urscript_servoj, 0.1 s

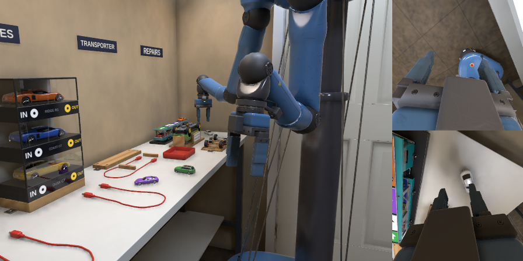R joints 71 20 86 0 -106 14, 236 -666 87, 0 0 -100, -100 -9 0, 46. L joints 41 -9 133 0 -114 -24, 311 413 144, 14 11 -98, 29 -96 -7, 94. Torso joints 717. Base. Camera 508 1064 356, -13 -97 -19, -99 13 -1
servoj([1.2390, 0.3566, 1.5067, 0.0025, -1.8583, 0.2395]) # right
rq_move(131) # right
servoj([0.7072, -0.1550, 2.3167, 0.0015, -1.9844, -0.4209]) # left
rq_move(0) # left
set_torso([0.717])
set_base([0.000, 0.000, 0.0000])

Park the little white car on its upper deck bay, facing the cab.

servoj([1.2790, 0.2916, 1.5466, 0.0028, -1.8337, 0.0699]) # right
servoj([0.7057, -0.1549, 2.3161, 0.0010, -1.9841, -0.4197]) # left
